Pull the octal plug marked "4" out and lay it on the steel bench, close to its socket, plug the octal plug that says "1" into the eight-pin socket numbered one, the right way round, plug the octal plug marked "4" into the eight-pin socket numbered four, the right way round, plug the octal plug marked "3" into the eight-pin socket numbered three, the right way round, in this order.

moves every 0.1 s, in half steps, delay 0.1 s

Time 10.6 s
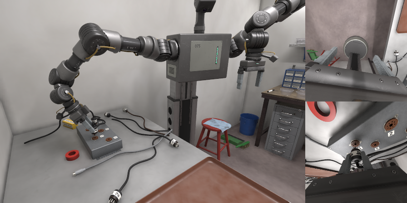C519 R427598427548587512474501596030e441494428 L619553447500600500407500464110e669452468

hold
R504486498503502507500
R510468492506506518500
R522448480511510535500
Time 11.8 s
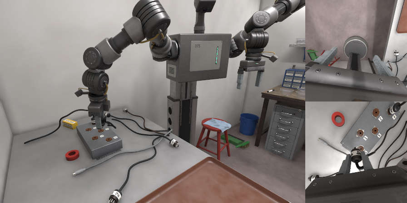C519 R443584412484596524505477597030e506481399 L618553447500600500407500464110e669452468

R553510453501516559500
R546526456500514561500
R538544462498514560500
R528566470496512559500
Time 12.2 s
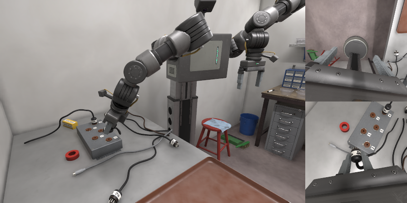C519 R454586402449581528524482595030e540495400 L619553447500600500407500464110e669452468

R519580477494510555500
R514590485493506545500
R509588489495504535500
R505578496497502520500
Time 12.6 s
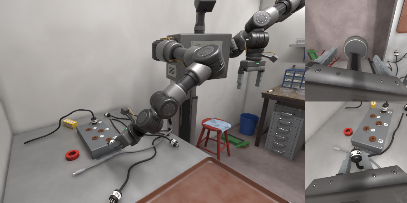C519 R458601397425559531536496593030e554520405 L619553447500600500407500464110e669452468

R503570499498502511500
R500554500
R500542500
R498524499
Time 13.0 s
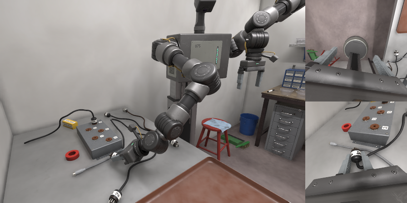C519 R459615396420551532537501593030e552534408 L618553447500600500407500464110e669452468

R498514499
hold
hold
hold
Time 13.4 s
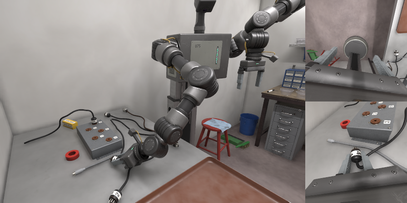C519 R459618396420551532537501593030e551536408 L619553447500600500407500464110e669452468

R500500500500500500522
hold
hold
hold
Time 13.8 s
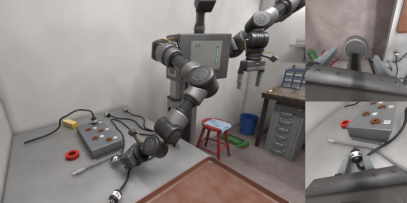C519 R459618396420551532537500593041e551536408 L619553447500600500407500464110e669452468

hold
hold
hold
hold
R503492499
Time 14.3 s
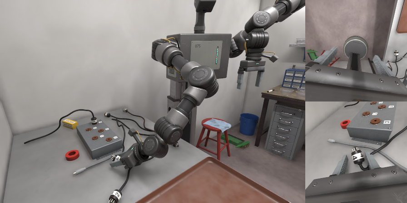C519 R459618396420551532537500593052e551536408 L619553447500600500407500464110e669452468

R506480499498500499500
R507462500497500498500
R507446500493502493500
R508438503485506486500
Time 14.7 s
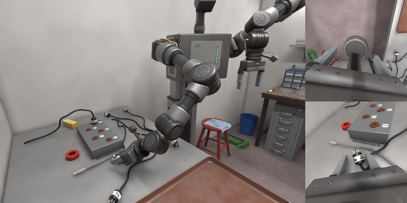C519 R460613396421552531537501593052e552533408 L618553447500600500407500464110e669452468

R506440506479508480500
R502444513473512471500e481388477
R498446515467518463500e457374471
R498450518464522456500e432370472
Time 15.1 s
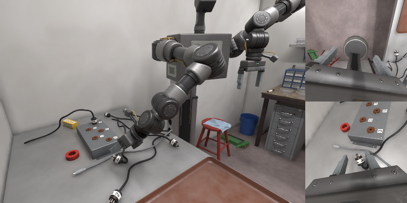C519 R461601398432569526544510589052e553516405 L619553447500600500407500464110e669452468

R497452520465522455500e415370478
R497450520466524453500
R496448521467528454500
R490456531470532460500
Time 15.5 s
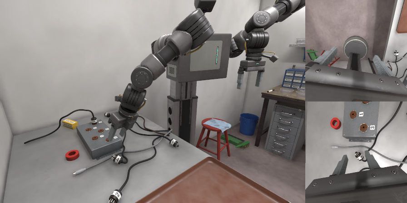C519 R460591401461591514561514578052e537489400 L619553447500600500407500464110e669452468

R480462544473538467500
R469474561478544475500
R460484576483550482500
R450492592486556489500
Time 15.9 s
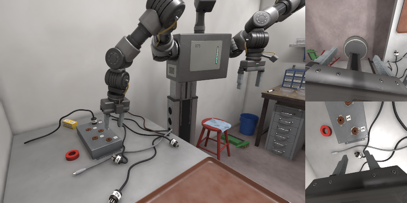C519 R456585411483599505582511556052e513472402 L618553447500600500407500464110e669452468

R443496599487560494500
R438498603490560496500e378488533
R438500603490560496500
R439500606490562496500
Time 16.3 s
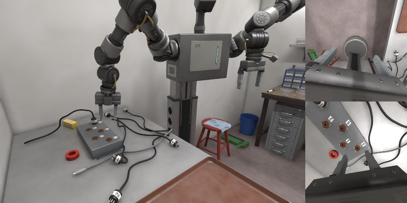C519 R445584430489599502598510517052e490468407 L618553447500600500407500464110e669452468

R439500606490562496500
R440500604491562495500
R440502604491562495500
R442506598489558498500
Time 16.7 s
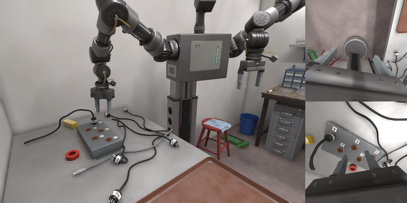C519 R433584451493600499596507474052e465468418 L618553447500600500407500464110e669452468

R442512594485556502500
R446522584477550507500
R450532573472544511500
R461548551477532511500
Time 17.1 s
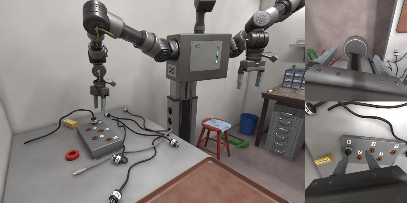C519 R422587469489599489580502440052e445474433 L618553447500600500407500464110e669452468

R473560525485518509500
R478562498491508506500
R478552482
R478542475
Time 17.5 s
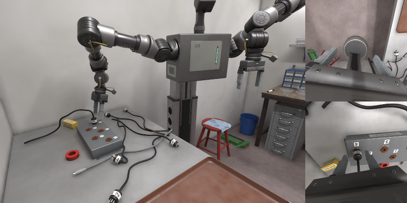C519 R416599473482597481572500430052e432486444 L618553447500600500407500464110e669452468

R478534475
R481526481
R489516488
R496508495
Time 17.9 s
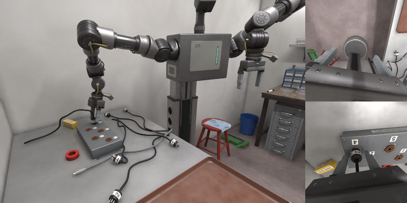C519 R412605469482596481572500430052e431489445 L618553447500600500407500464110e669452468

hold
hold
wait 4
R498498499
R497498498500498500460
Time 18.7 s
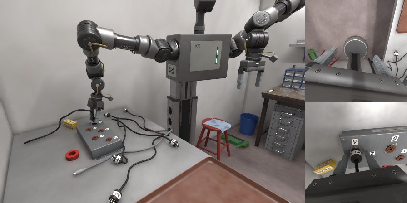C519 R411606469482596481572500430052e431489445 L618553447500600500407500464110e669452468

R497500498500498500460
R500500500501500498460
R502500501501500498460
R500500500500500500466
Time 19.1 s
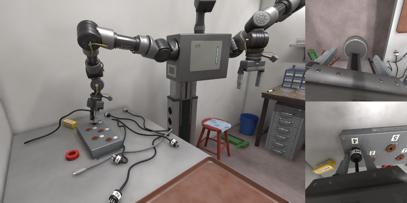C519 R411606468482597481572500431034e431489445 L618553447500600500407500464110e669452468

hold
hold
R500498500
R500496500
R500490500
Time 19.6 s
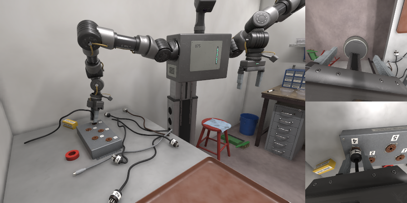C519 R411606468482597481572500431030e431489445 L618553447500600500407500464110e669452468

R500484500
R500476500
R500466500
R500456500
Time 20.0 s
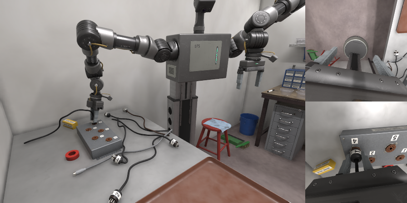C519 R411605468483597482572499431030e431489445 L618553447500600500407500464110e669452468

R502450501
R502458501e511474493
R500472500e508478498
R497482498
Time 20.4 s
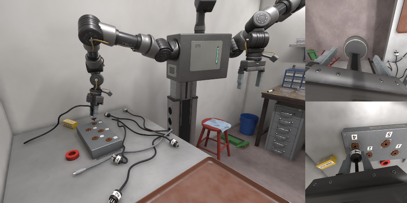C519 R411597469482597481572500431030e434484443 L619553448500600500407500464110e669452468

R497486501
hold
hold
hold
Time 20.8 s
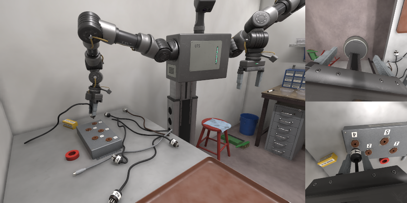C519 R411595468482597481572500431030e435481442 L618553447500600500407500464110e669452468

hold
hold
hold
hold
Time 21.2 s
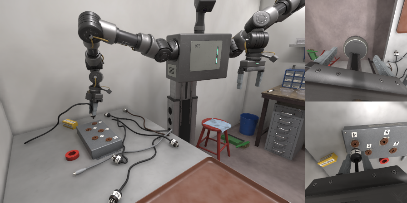C519 R411595468482597481572500431030e435481442 L618553447500600500407500464110e669452468

R505498496500498500500
R515498469500482500500
R525496438503464499500
R532496414503450499500
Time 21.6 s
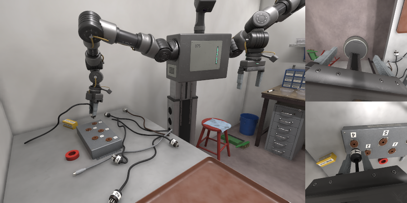C519 R412594466483597480575500434030e435481442 L618553448500600500407500464110e669452468

R538494404503442499500
R539496402501438498500
R538494404498438499500
R538494404496438500500
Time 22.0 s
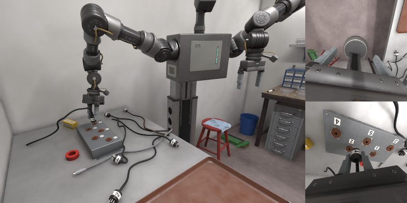C519 R419594448492597478594500466030e442475435 L619553447500600500407500464110e669452468

R537496406496442500500
R530504425497456501500
R520510449497472501500
R510514476497486501500
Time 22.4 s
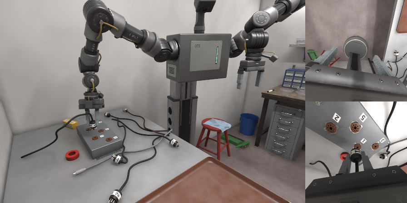C519 R426594430501597474600500505030e448472430 L618553447500600500407500464110e669452468

R503512492
R500508500
hold
hold
